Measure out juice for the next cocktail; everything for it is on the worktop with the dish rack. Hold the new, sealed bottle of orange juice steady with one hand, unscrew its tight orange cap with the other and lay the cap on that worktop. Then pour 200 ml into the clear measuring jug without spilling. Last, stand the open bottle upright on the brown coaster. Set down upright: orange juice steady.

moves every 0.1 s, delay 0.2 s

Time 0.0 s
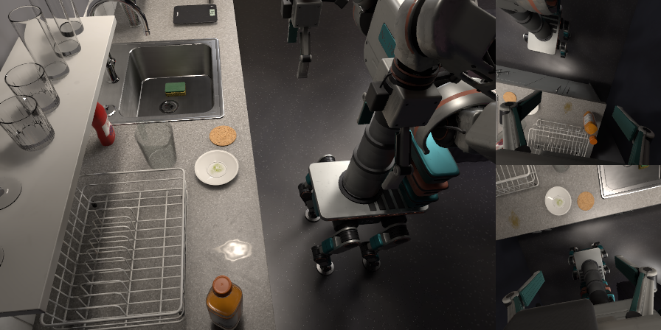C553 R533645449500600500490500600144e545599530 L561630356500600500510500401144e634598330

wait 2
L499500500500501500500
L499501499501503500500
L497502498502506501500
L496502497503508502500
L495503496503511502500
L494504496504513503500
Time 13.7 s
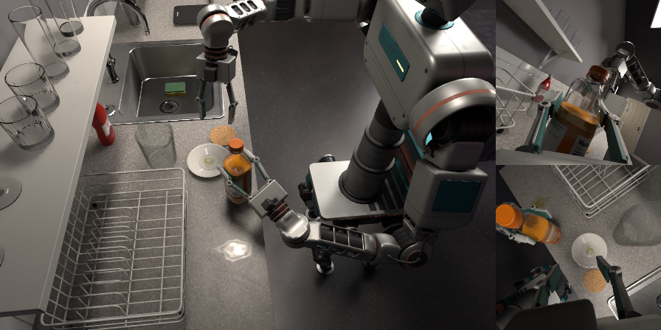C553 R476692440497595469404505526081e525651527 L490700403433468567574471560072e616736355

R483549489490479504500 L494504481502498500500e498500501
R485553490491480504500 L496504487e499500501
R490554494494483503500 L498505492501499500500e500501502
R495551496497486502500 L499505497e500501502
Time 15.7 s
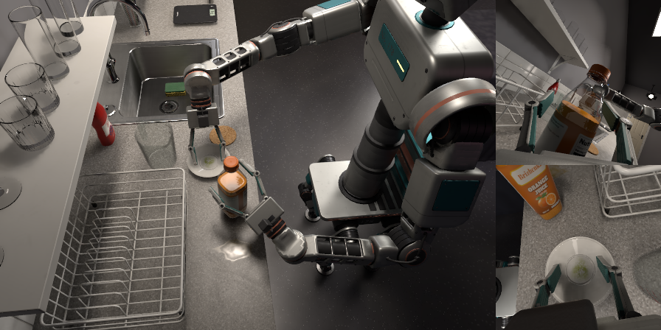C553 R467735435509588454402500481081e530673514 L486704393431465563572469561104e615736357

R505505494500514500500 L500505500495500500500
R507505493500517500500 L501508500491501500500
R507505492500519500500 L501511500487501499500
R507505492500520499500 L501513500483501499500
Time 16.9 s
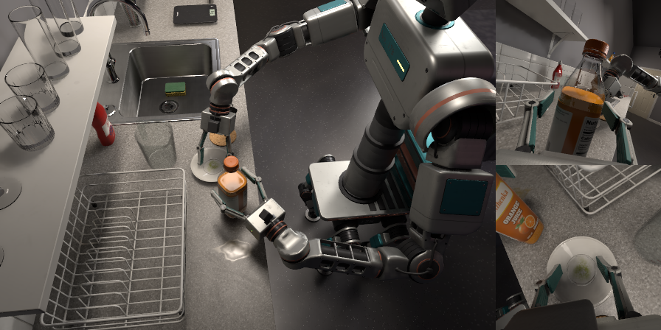C553 R472735429485588456405500532080e529685527 L488712393433493574574494567104e615726342

R504504495500512500500
R502503497 L499501500499500500500
hold
hold
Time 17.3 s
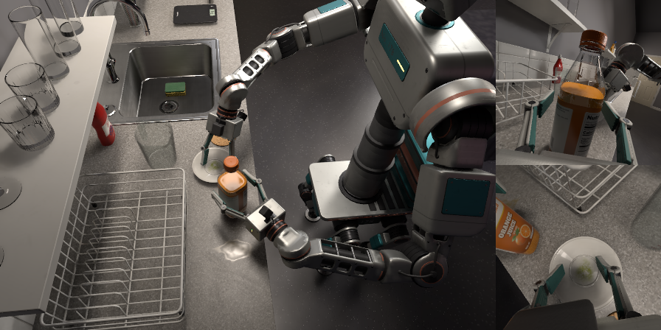C553 R473736427477588459413500549078e530686527 L488715393434500575575500566104e615723338

R500502499500501500500 L500501500500500500465
hold
hold
hold
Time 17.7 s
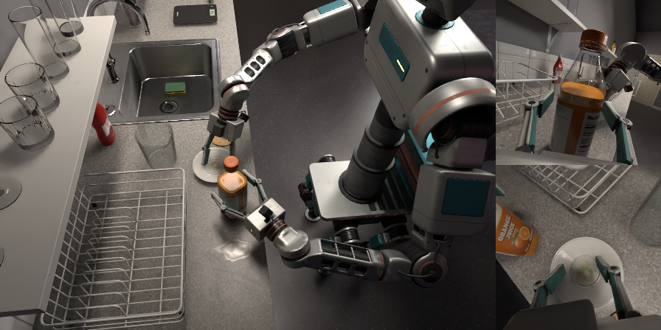C553 R474736427476588460414500551077e530687527 L488715393433500575575500567104e615723338

L500500500
hold
L500500500500500500497
hold
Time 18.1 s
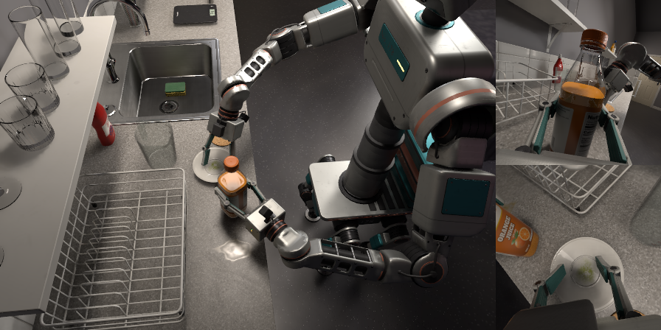C553 R474736427476588460415501552077e530687527 L488715393433500575575500567071e615723338

hold
hold
hold
R500494500
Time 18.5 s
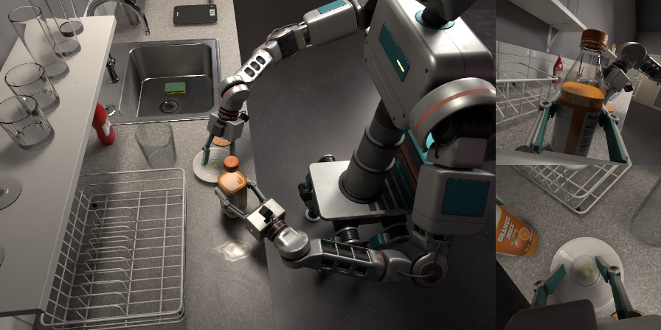C553 R474736427476588460415501552077e530687527 L488715393433500575575500567070e615723338

R501485501501500500490
R503471503501500500485
R505459507502501499500 L500499500
R508449514504503497500 L500493500
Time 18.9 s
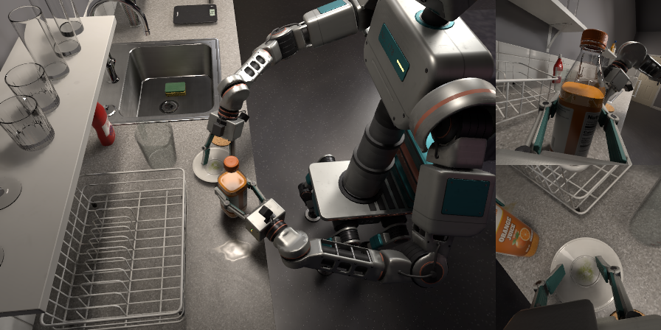C553 R474734427476588460415500552078e530686527 L488715393433500575575500567070e615723338

R511442520507505494500 L500486501
R514438526509507492500 L500476502
R517435529510508491500 L501467505
R519434530511508491500 L503466513
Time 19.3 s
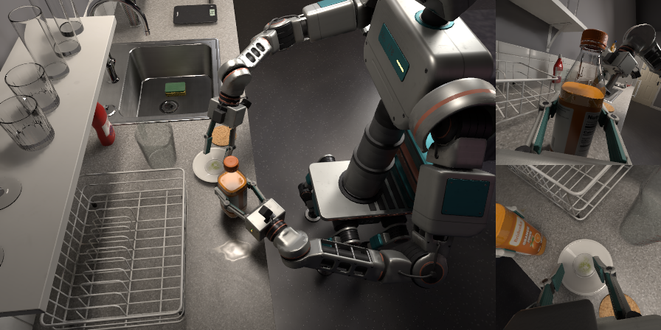C553 R476720430477590464416501554066e527677529 L488714393433500575575500567070e615723338

R519433531511508491500 L505469522500499500500
R520433530512509490500 L507475534
R520432530512509490500 L509482543500498500500
R521431527512509490500 L511490551
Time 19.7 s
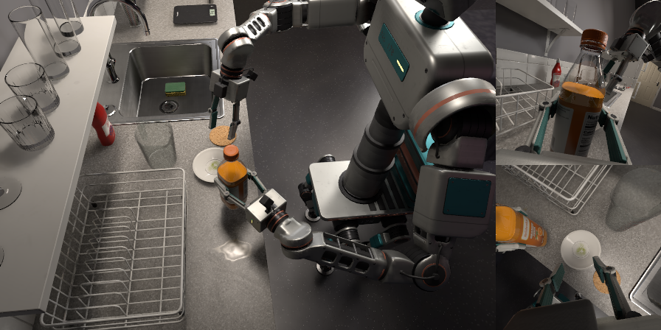C553 R480702438482595474420502560066e525659530 L488706395433500575575500567070e614720335

R521431523512509490500 L511494555500498501500
R520434516511508490500 L510497558
R519440510509507491500 L507498559500499501500
R516453505507506493500 L505499559
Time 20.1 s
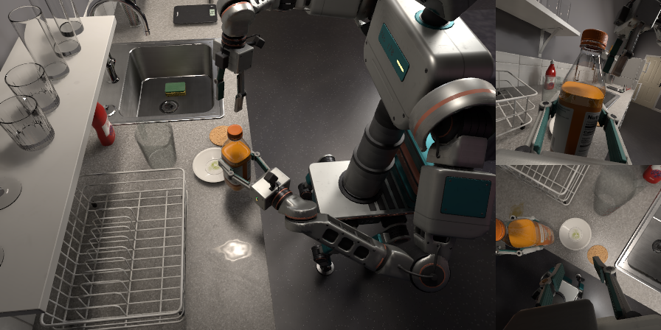C553 R487678449491599489428501569066e527639528 L491701411432501573573500568070e613718334

R512466503505504496500 L502498559
R507480501504502498500 L500498558
R503490501502501499500 L498498556
L497499550
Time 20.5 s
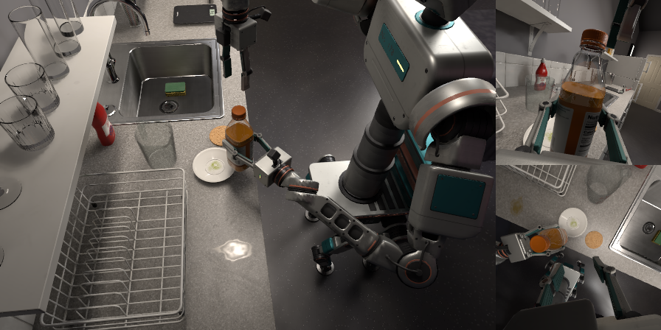C553 R492661451499600498433501574066e533624521 L492701430431500572572500569070e607720337

L497499543
L498499534
L499498526
L500499516
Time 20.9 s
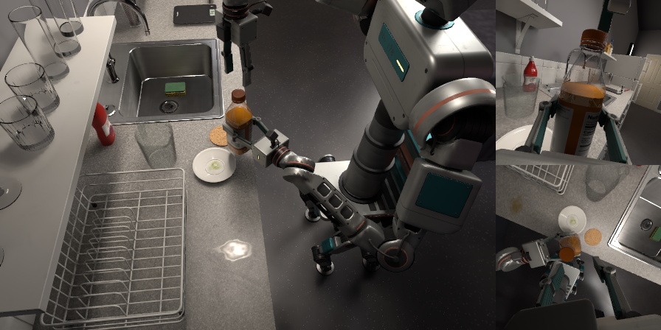C553 R493659451500600500433500575066e534621519 L492701445431500572572500569070e601730352

L500499508
hold
hold
hold
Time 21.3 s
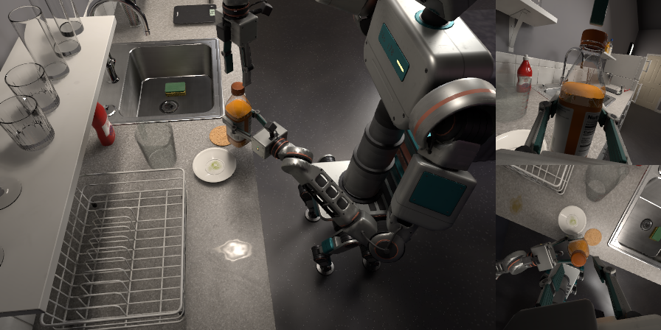C553 R493659451500600500433500575066e534621519 L491702453431500572572500569070e599733359

R500505500
R500512500
R500520501
R500525501
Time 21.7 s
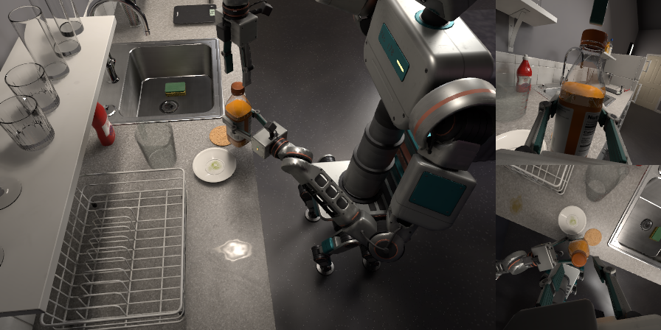C553 R493659451500600500433500575066e534622519 L491702453431500572572500569070e599733359

R499524501
R500520500
R500512500
hold
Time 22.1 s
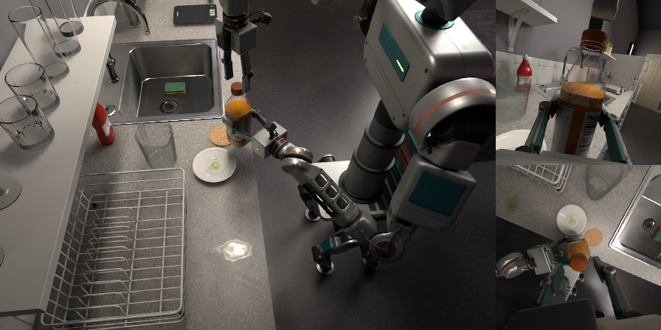C553 R493666451500600500433500575066e532626522 L491702453431500572572500569070e599733359

hold
R501501501500500500460
R501500500500500500460
R500500500500500500460
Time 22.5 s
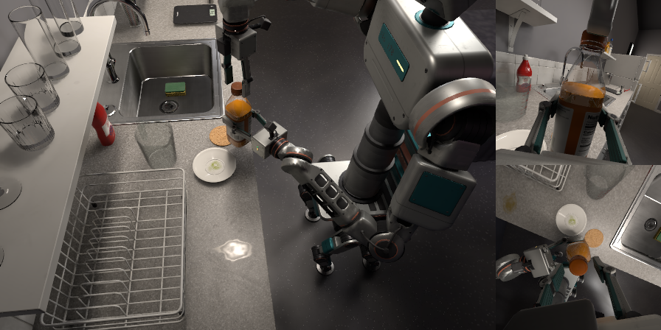C553 R492669451500600500433500575066e531628522 L491702453431500572572500569070e599733359

R500500500500500500460
R500500500500500500490
R501500500500500500490
R501500500500500500490
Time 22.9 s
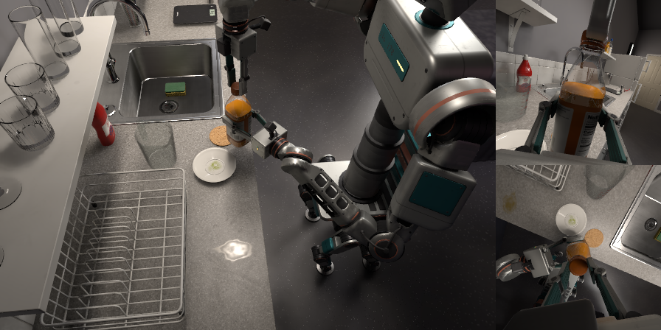C553 R492669452500600500433500575039e531628523 L491702453431500572572500569070e599733359

hold
R501499500500499500500
R500499500500492500500
R500499500500484500500
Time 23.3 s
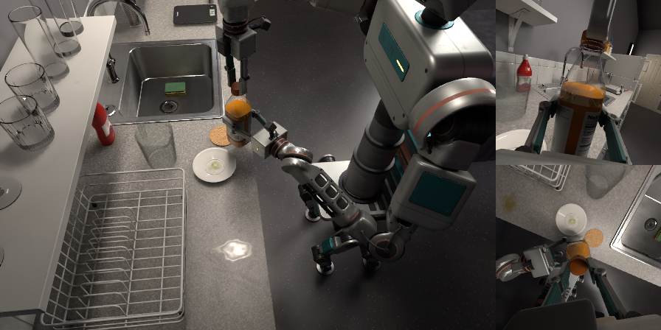C553 R492669451500600500433500575039e531628523 L491702453431500572572500569070e599733359

R500500500500471500500
R501500501500458500500
R501499500500445501500
R501499501500435500500
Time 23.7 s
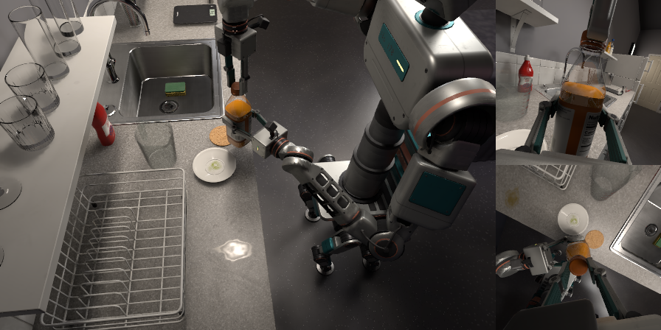C553 R492669451501600500426501567039e531628523 L491702453430500571571500570071e600734360

R501498500500429500500e503492500
R501498500500428500500
R501499500500429500500
R501499500500429500500
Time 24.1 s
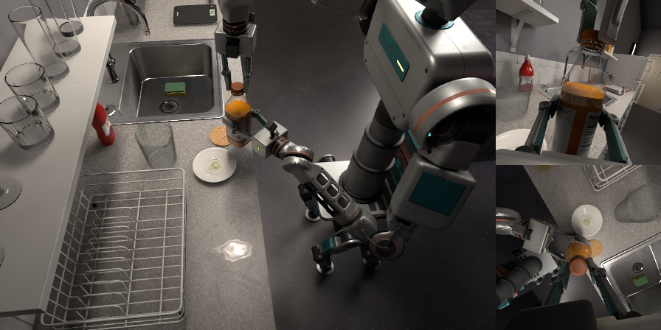C553 R492669452500600500400500509039e532625523 L491702453430500571571500570070e600734360

R501499500500429500500
R500498500500429500500
R500499500500429500500
R500499500500429500500
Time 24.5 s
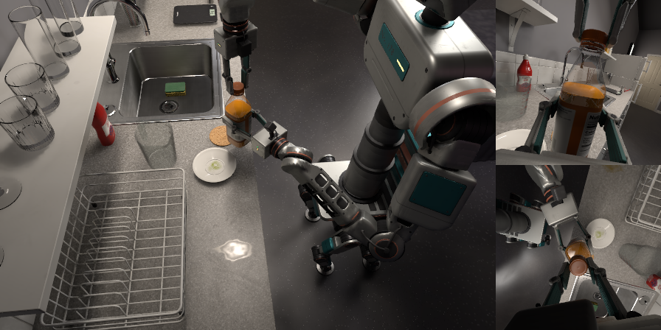C553 R492669451500600500423500437039e532623523 L491702453431500572572500569070e599733359

R501498501500429500500
R501498500500429500500e503496499
R501498500500430501500
R500499500500430500500
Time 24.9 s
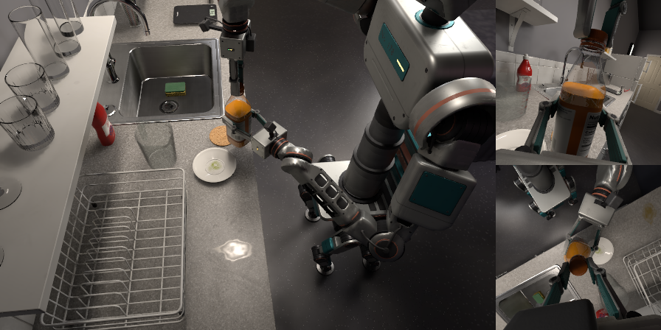C553 R492669451500600500480500402039e534620523 L491702453431500572572499569070e599733359

R500499500500429500500
R500499500500429500500
R501499500500429501500
R501498500500429501500
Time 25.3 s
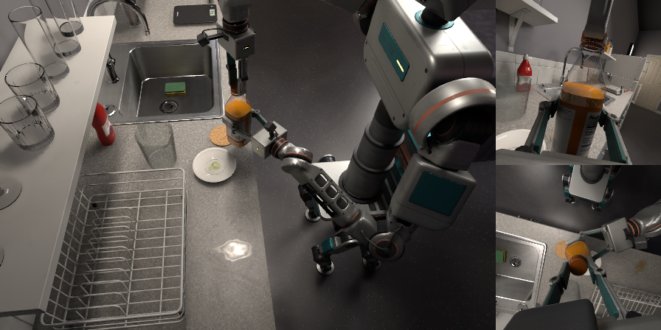C553 R492669451500600500554500416039e534619523 L491702453431500572572499569070e599733359

R500498500500429501500
R500497500500429500500
R500497500500429500500
R500497500500429500500
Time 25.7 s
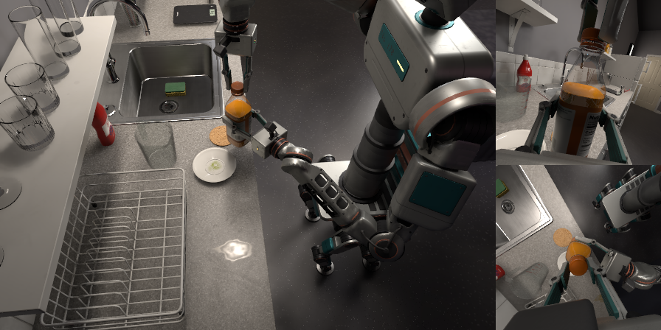C553 R493669451500600500599500488039e535617523 L491702453431500572572500569070e599733359

R500497500500429500500
R500496500500429500500
R500496500500430501500
R501496500500435500500
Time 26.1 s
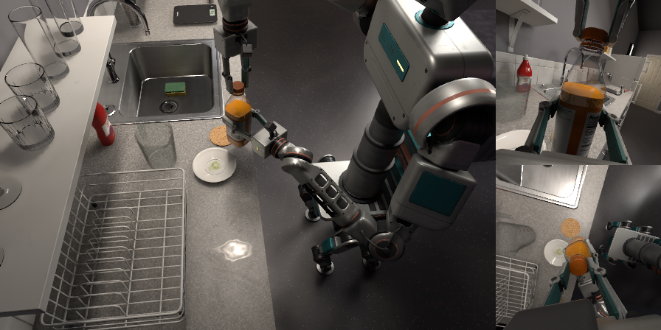C553 R492669451501600500579499561039e536616522 L491701453431500572572500569070e599733359

R502499500500453500500
R501500501500473500500
hold
hold
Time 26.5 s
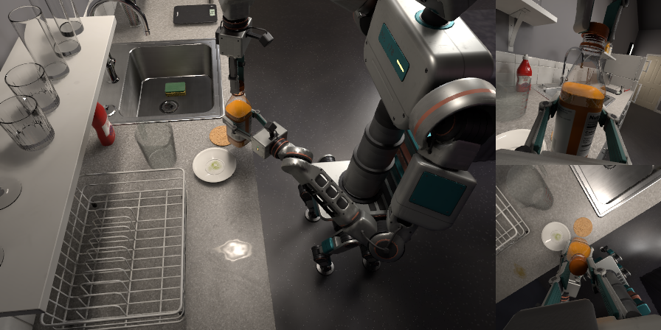C553 R492667451500600500520500598039e537614522 L491702453431500572572500569070e599733359

hold
hold
R500492500
R500483500
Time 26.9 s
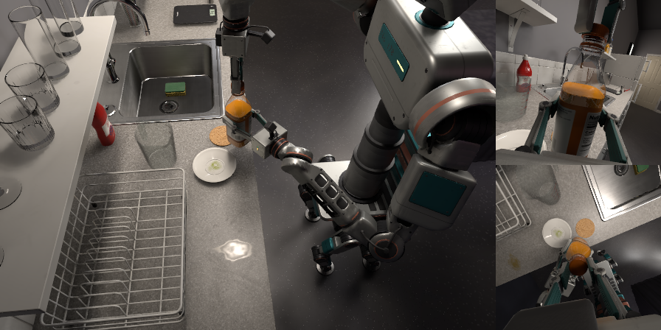C553 R492668452500600500511500599039e537614522 L491702453431500572572500569070e599733359

R496471502500501500500
R490466505500502500500
R474476514500504501500e504501486
R459494522499506502500e494514491
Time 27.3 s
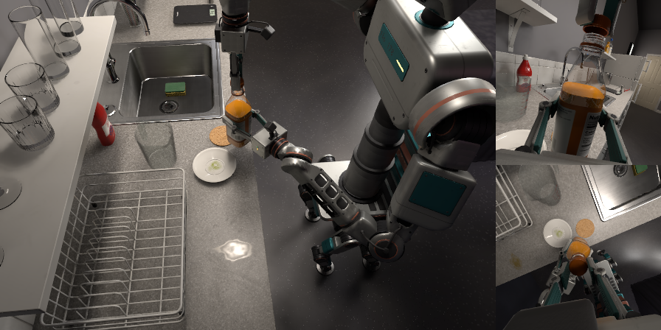C553 R492664452500600500511500599039e539612521 L491702453431500572572500569070e599733359

R453520526499507502500e486524499
R454539526499507502500
R463553521500506502500
R471561516500505502500
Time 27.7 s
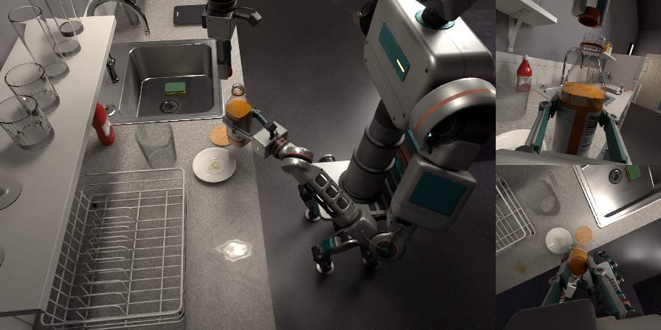C553 R482659457499600499516501599039e538615517 L491702453431500572572500569070e599733359

R478566512500504502500
R480568510499504501500
R482568509499504501500
R483568509499504501500
